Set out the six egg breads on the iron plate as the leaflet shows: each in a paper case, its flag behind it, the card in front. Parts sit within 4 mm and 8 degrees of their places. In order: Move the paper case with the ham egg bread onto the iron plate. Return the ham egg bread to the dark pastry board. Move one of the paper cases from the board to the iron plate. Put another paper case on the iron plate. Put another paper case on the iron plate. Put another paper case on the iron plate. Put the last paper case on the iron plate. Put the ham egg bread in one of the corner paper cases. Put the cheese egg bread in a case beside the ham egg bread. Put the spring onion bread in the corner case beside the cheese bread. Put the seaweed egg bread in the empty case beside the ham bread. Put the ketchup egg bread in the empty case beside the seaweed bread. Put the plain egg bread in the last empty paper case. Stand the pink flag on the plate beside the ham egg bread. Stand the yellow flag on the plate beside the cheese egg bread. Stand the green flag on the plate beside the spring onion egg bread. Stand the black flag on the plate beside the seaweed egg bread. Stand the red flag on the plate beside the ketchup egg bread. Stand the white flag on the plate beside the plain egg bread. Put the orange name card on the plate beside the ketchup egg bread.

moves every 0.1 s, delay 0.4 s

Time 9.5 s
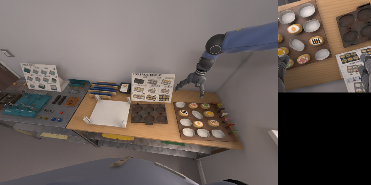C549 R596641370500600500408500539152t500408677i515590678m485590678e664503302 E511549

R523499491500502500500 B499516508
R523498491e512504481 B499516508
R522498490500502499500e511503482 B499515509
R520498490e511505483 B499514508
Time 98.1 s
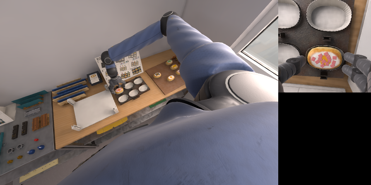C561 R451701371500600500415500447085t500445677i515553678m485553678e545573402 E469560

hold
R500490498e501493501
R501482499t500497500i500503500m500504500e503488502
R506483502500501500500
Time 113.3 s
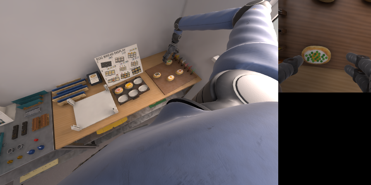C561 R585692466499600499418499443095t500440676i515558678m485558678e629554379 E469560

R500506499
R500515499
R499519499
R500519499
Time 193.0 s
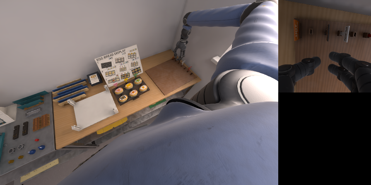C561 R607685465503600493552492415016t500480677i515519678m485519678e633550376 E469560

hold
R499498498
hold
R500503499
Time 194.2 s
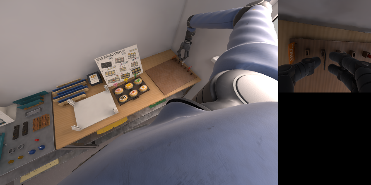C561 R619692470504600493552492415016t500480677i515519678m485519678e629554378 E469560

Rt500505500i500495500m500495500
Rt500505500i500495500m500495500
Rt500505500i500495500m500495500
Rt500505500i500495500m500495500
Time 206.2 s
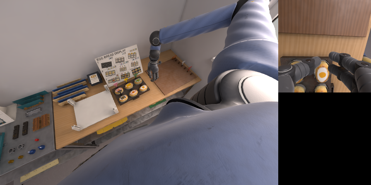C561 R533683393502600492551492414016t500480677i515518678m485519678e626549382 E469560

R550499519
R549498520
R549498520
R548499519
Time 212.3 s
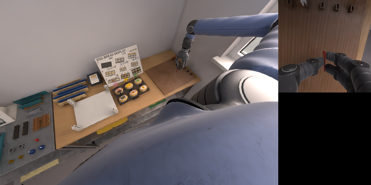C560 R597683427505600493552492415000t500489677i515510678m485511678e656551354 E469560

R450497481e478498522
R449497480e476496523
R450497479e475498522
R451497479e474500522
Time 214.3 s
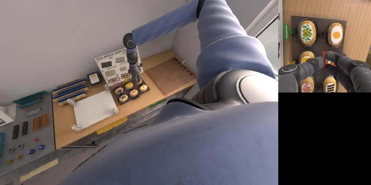C561 R490680380505600493553491416000t500489677i515510678m485511678e585550400 E469560

hold
hold
R500498499
hold
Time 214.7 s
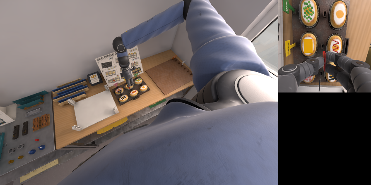C561 R477682373505600493553491416000t500489677i515510678m485511678e570553403 E469560

R501499500501501501500
R504500502502503501500
R507502503
R508504503
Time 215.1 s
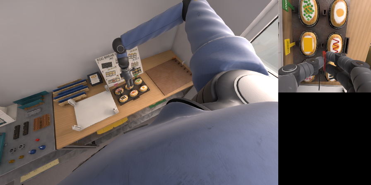C561 R477682372505600492553491416000t500489677i515510678m485511678e568553403 E469560

R506505502
R504505501
R502505500
R501504500
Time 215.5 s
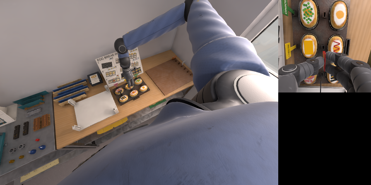C561 R479683374504600494551493414000t500489677i515510678m485511678e571554403 E469560

R500504499
R500505498
R500507498
R500508499
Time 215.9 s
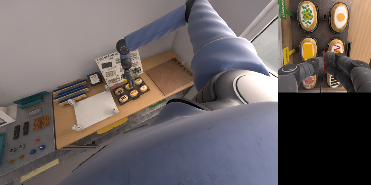C561 R481686375504600494551493414000t500489677i515510678m485511678e573555402 E469560

R500508498
R500506498
R500503498
hold
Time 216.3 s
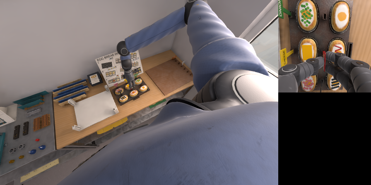C561 R481689375504600494551493414000t500489677i515510678m485511678e573557402 E469560

hold
hold
Rt500504498i500497498m500497499
Rt500501500i500499500m500499500
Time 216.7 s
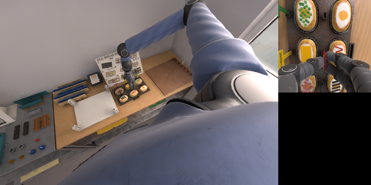C561 R481692375504600494551493414000t500489677i515510678m485511678e573559402 E469560

Rt500498500i500502500m500502500
Rt500497500i500503500m500503500
Rt500496500i500504500m500504500
Rt500494500i500506500m500505500
Rt500496500m500503500
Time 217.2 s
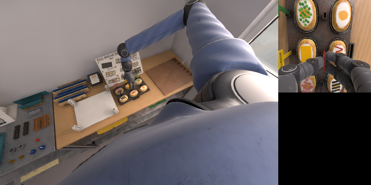C561 R481692375504600494551493414000t500488677i515511678m485511678e573559402 E469560

Ri500503500m500502500
hold
hold
R500493499
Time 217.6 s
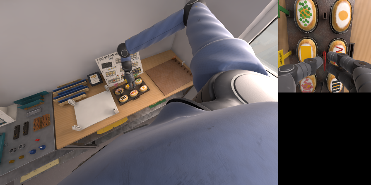C561 R481692375504600494551493414010t500483677i515515678m485516678e573559402 E469560

R500484499
R503480500t500498500i500501500m500502500e507488499
R508484502e511489499
R516489507e521493496
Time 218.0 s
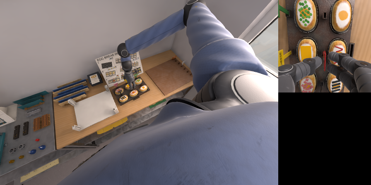C561 R481692375504600494551493414012t500482677i515517678m485517678e573559402 E469560

R526494513e531496493
R535496520e539494490
R542501522e544498488
R544499524e546498485
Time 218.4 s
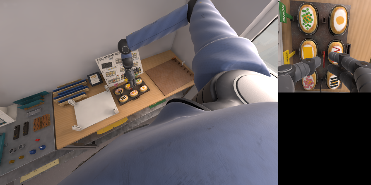C560 R484684376503600494551493414015t500480677i515518678m485518678e576554402 E469560

R545498525e546498483
R544498525e541495483
R545500524e539499482
R545499525
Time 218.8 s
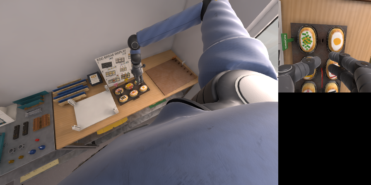C561 R500683386503600494551493414016t500480677i515518678m485519678e592551398 E469560

R546499525
R546499525e533497481
R545499524e529496482
R544498525e527498482
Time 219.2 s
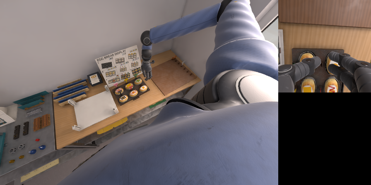C561 R520685398503600494551493414016t500480677i515518678m485519678e610551390 E469560

R545499525500500499500
R545499524
R545499524
R545499524
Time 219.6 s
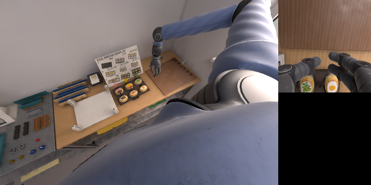C561 R540685409503600494551493414016t500480677i515518678m485519678e625550382 E469560

R545499525
R544499525501499500500e513499490
R544498524e510497492
R544498525
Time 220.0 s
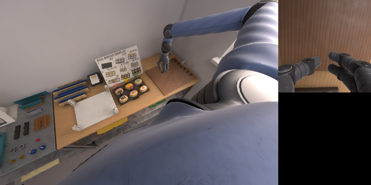C561 R560686421504600493551492414016t500480677i515518678m485519678e636550374 E469560

R545499524
R546499524
R545498525
R544499525
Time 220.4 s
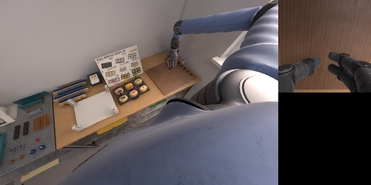C561 R579685433504600493552493415016t500480677i515518678m485519678e642549368 E469560

R545499525
R544498524
R542498523
R536498519
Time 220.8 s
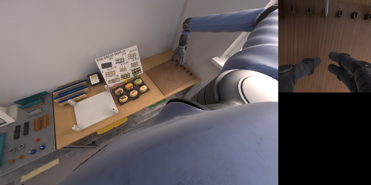C561 R600686445504600493552492415016t500480677i515518678m485519678e645550366 E469560

R526498514
R515498508
R505498502500500500500e490497509
hold
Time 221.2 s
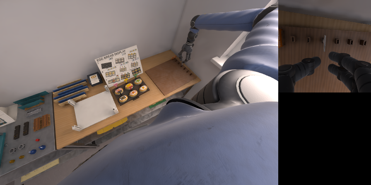C561 R619686456504600493552492415016t500480677i515518678m485519678e644551366 E469560

R499497499
hold
hold
R500507498
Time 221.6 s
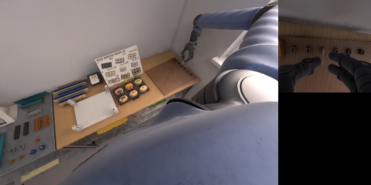C561 R625686460503600493552492415016t500480677i515518678m485519678e642551368 E469560

R500515498
R500516499
R500512499
R500505498
hold
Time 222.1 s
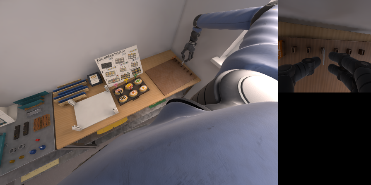C561 R625688460504600493552492415016t500480677i515518678m485519678e641551369 E469560

hold
Rt500505500i500495500m500496500
Ri500494500m500495500
Rt500506500m500495500
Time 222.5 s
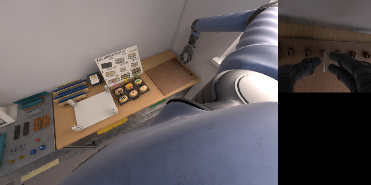C561 R625694460504600493552492415016t500480677i515518678m485519678e639553370 E469560

Rt500506500i500494500m500495500
Rt500505500i500494500m500495500
Rt500505500m500495500
Rt500501499i500498499m500497499
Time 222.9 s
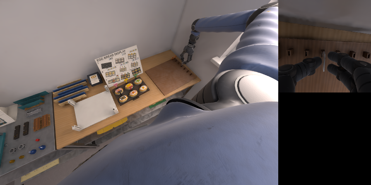C561 R625694460504600493552492415010t500483677i515515679m485516678e640553370 E469560

Rt500504498i500497498
Rt500507496i500495497m500496497
Rt500509496i500493497m500495498
hold
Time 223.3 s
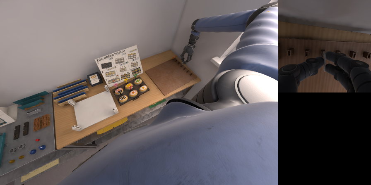C561 R625694460504600493552492415000t500488677i515510679m485511679e640553370 E469560

hold
R499489498
R499480498
R498478497
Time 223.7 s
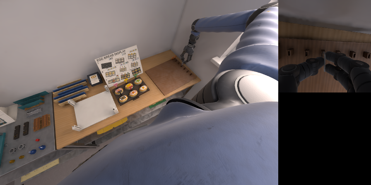C561 R625694460504600493552492415000t500489676i515509678m485511678e640553370 E469560

R494481495
R487488491
R478495487500500499500
R466497480
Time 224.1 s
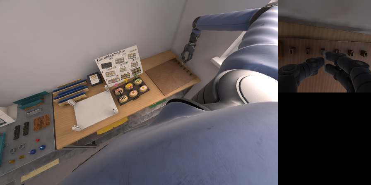C561 R625689460504600494552493415000t500489676i515509678m485511678e641552369 E469560

R457497474
R453497471
R452497471
R453498472
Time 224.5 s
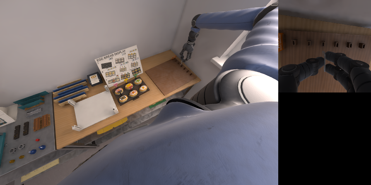C561 R618685456504600494552493415000t500489676i515509678m485511678e644550367 E469560

R452498472
R452498471
R451497471499499500500e487494513
R451497471e484494514
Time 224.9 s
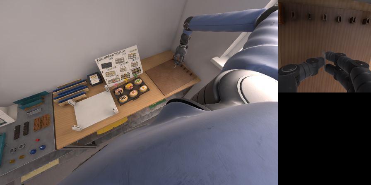C561 R597684444505600494552493415000t500489676i515509678m485511678e646550365 E469560

R452496473e484497515
R452498472
R452497472
R453498471
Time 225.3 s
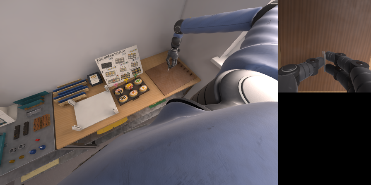C561 R576684432505600494552492415000t500489676i515509678m485511678e642549368 E469560

R452498472e477502518
R452498472e474500519
R451497472e472500519
R452497471e470502519
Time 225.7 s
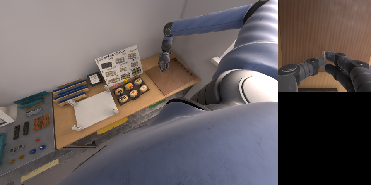C561 R555683420505600494552492415000t500489676i515509678m485511678e636549374 E469560

R452497471i500494498m500494498e468503519
R452498471e466503519
R452498472499499500500e464504519
R454496473e462504518
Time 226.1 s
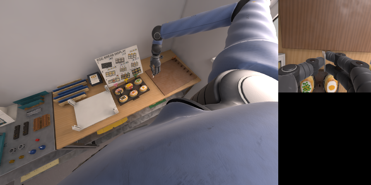C561 R534683407505600494552492415000t500489676i515509678m485511678e624549382 E469560

R456496474e463503516
R465497479
R477500485
R489498492
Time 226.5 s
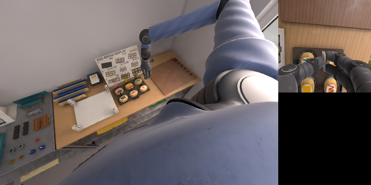C561 R514681395505600493553492416000t500489676i515509678m485511678e608548391 E469560

R497498497
hold
hold
hold
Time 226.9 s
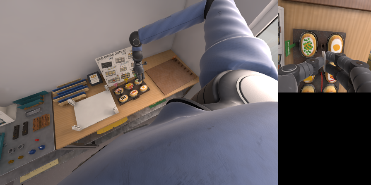C561 R501681387505600493553491416000t500489676i515509678m485511678e595550397 E469560

hold
R499499499
hold
hold
hold
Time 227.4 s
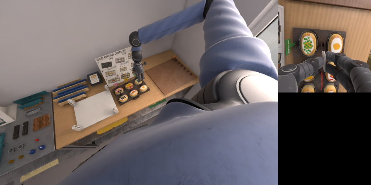C561 R500681387505600492553491416000t500489676i515509678m485511678e594550397 E469560

R503500500500502501500
R506501502499503501500
R508502503499502501500
R507503503
R506504502
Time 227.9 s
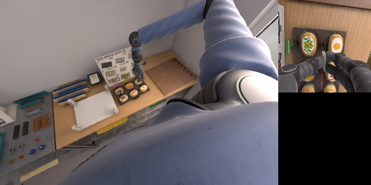C561 R500681388505600492553491416000t500489676i515509678m485511678e594550397 E469560

R504505502
R502505500
R501504499
R501504499
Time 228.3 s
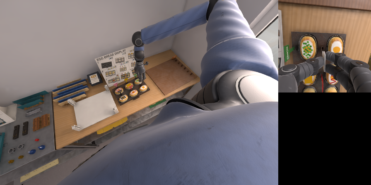C561 R504683389503600491551491414000t500489676i515509678m485511678e598551396 E469560

R500505499
R500507498
R500508498
R500508498
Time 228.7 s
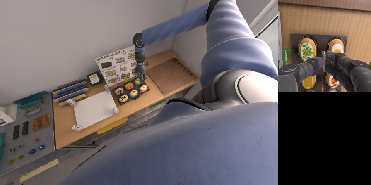C561 R505686390503600491551491414000t500489676i515509678m485511678e599552395 E469560

R500506498
hold
hold
hold
